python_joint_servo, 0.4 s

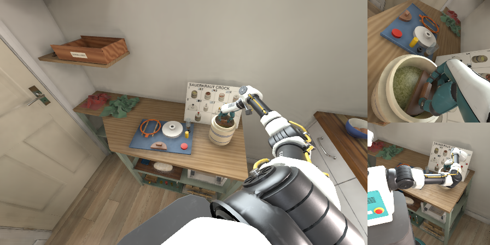R joints 14 63 68 92 -75 -66, 409 -575 953, 2 -1 -100, 73 68 0, 22, tips 15 21 124, 15 72 125, 6 45 63, -10 43 56, -22 41 51. Torso joints 431. Base. Head -32 46. Camera 60 -49 1535, 59 -36 -72, -53 -85 0
arm.servo_j([0.244, 1.091, 1.191, 1.612, -1.311, -1.150])
arm.gripper.move(0.022)
arm.move_thumb(0.015, 0.021, 0.124)
arm.move_index(0.015, 0.072, 0.125)
arm.move_middle(0.006, 0.045, 0.063)
arm.move_ring(-0.010, 0.043, 0.056)
arm.move_little(-0.022, 0.041, 0.051)
torso.move(0.431)
base.move(0.000, 0.000, 0.000)
head.move(-0.557, 0.804)

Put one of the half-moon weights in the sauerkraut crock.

arm.servo_j([0.243, 1.092, 1.192, 1.613, -1.311, -1.150])
arm.gripper.move(0.033)
arm.move_thumb(0.015, 0.014, 0.124)
arm.move_index(0.015, 0.080, 0.125)
arm.move_middle(0.006, 0.044, 0.069)
arm.move_ring(-0.010, 0.043, 0.060)
arm.move_little(-0.022, 0.040, 0.055)
